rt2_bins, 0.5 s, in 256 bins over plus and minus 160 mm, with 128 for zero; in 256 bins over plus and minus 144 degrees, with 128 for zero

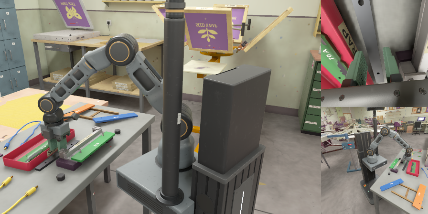R 420 289 41, -1 -1 -100, -93 -37 1, 31. Base. Camera -509 685 586, 64 -67 -37, -72 -69 1

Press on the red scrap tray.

0 133 130 121 128 128 128 171 128 128 128
